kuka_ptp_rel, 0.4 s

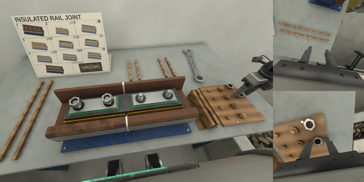R joints 65 91 -83 87 -89 73 -4, 338 -560 34, 0 0 -100, 0 -100 0, 46. L joints 117 94 -93 114 -81 112 -68, 301 440 231, -1 0 -100, -100 0 1, 44. Torso joints 377. Base. Head -8 53. Camera 114 -10 442, 60 -8 -79, -14 -99 0

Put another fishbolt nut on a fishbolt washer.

R: PTP_REL {A1 -0.92, A2 -0.71, A3 -0.65, A4 -0.81, A5 0.07, A6 -1.57, A7 -0.16}
